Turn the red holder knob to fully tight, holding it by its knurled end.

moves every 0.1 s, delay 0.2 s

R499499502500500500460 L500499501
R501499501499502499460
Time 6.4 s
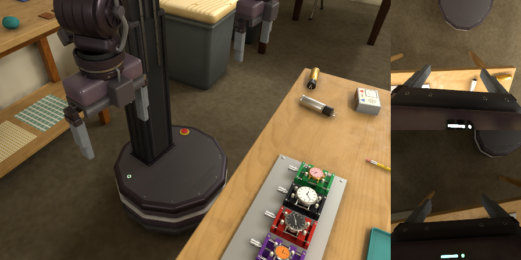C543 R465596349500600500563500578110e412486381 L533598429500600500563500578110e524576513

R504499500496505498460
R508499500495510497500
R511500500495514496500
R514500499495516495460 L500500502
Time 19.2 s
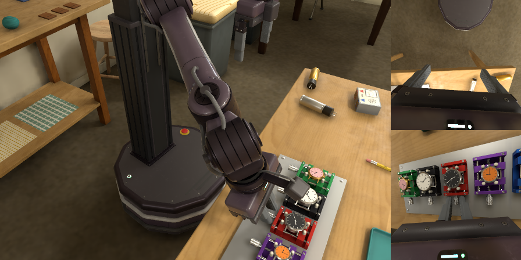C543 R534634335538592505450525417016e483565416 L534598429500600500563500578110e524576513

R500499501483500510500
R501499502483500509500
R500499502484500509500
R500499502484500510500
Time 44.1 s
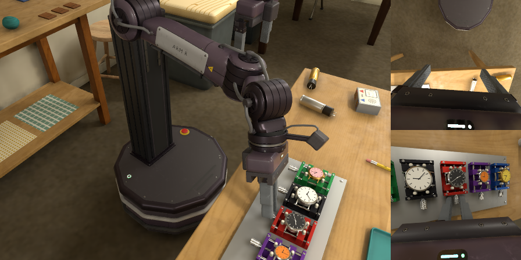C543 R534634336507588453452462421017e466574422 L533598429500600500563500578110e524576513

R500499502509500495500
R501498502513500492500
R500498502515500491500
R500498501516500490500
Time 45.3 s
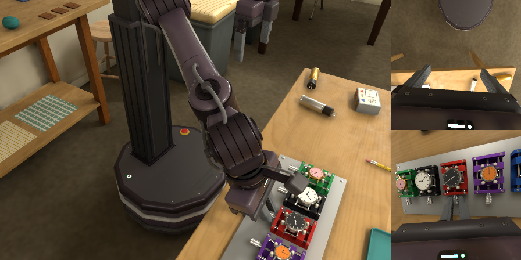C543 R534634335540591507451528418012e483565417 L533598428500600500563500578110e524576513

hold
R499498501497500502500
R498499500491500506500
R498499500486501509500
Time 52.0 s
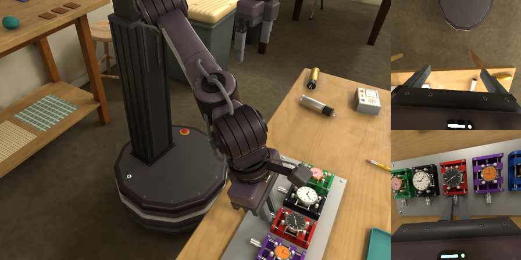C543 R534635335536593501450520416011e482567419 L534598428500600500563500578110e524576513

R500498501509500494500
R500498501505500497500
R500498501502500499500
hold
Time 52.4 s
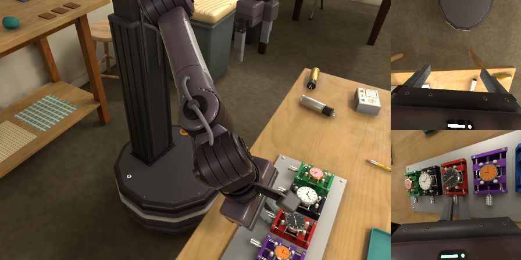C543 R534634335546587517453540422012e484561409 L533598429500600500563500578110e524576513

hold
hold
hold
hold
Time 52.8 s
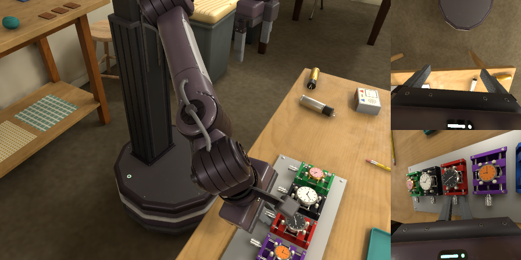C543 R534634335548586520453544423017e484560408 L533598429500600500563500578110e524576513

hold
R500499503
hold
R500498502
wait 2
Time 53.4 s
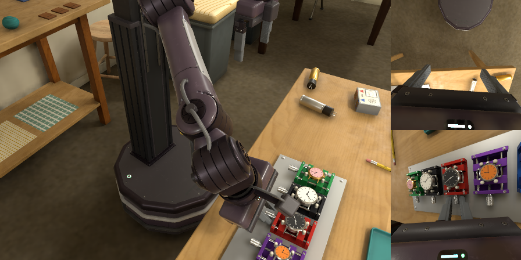C543 R534634335548586520453544423017e484560408 L533598429500600500563500578110e524576513

R497494500
R494488499
R492481499
R491475499500500500540
R494467500500500500540
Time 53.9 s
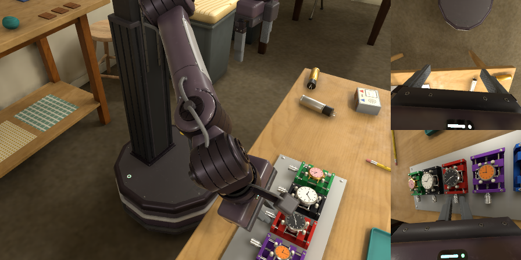C543 R533632335548586520453543423017e484560409 L533598429500600500563500578110e524576513

R499462501500500500540
R500460501500500500540
R500462502500500500540
R500471501500500500540
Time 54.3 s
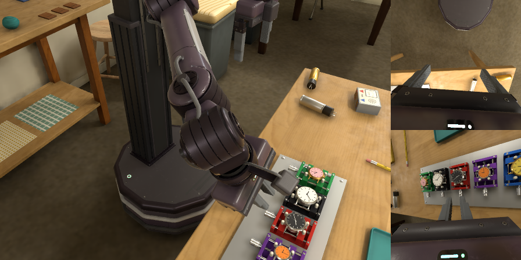C543 R530618334548586519453543423017e487561412 L533598429500600500563500578110e524576513

R500482501500499500540
R500491501500499500540
R500496501500500500540
R500498502500500500527
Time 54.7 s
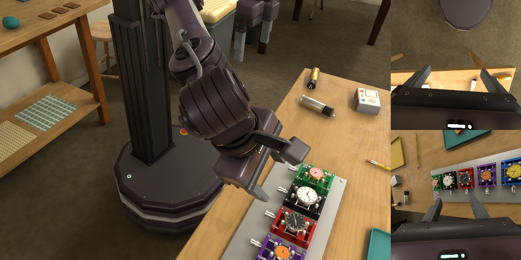C543 R531606334548586519453543423068e489560413 L533598429500600500563500578110e524576513

R500499502
hold
hold
hold
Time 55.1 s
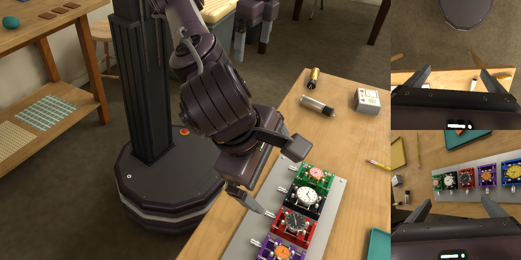C543 R531605334548586519454543423110e489560413 L533598428500600500563500578110e524576513

hold
hold
hold
hold
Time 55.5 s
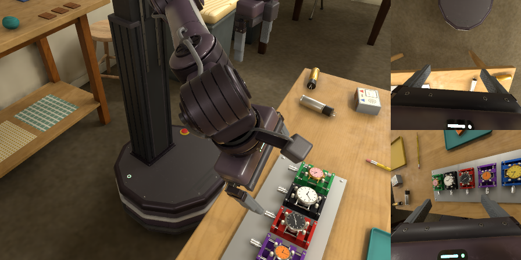C543 R531605334548586519454543423110e489560413 L533598429500600500563500578110e524576513

hold
hold
hold
hold
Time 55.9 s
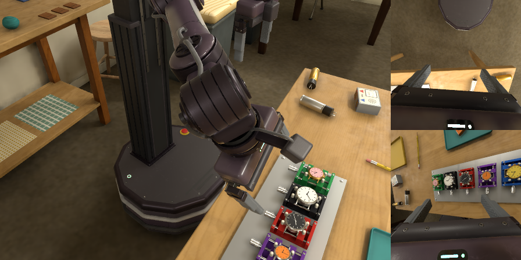C543 R531605334548586519454543423110e489560413 L533598429500600500563500578110e524576513

done
